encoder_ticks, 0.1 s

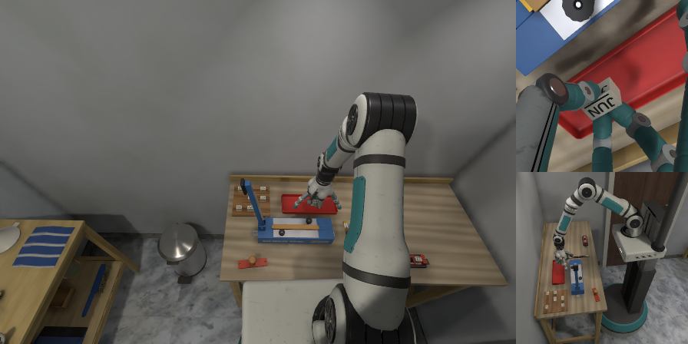R joints 9 51 104 1 25 -8, 562 -79 117, 0 1 -100, 100 -4 0, 15, tips 0 -16 146, 90 -29 145, 8 12 146, -8 12 146, -96 -31 142. Torso joints 863. Base. Camera 19 185 1003, 62 -1 -78, -2 -100 0
2154,2634,3228,2059,2329,1957,15,0,-16,146,90,-29,145,8,12,146,-8,12,146,-96,-31,142,863,0,0,2048

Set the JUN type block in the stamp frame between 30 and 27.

2221,2619,3262,2052,2311,1897,0,0,-1,138,90,-29,145,5,1,140,-4,0,139,-96,-31,142,863,0,0,2048
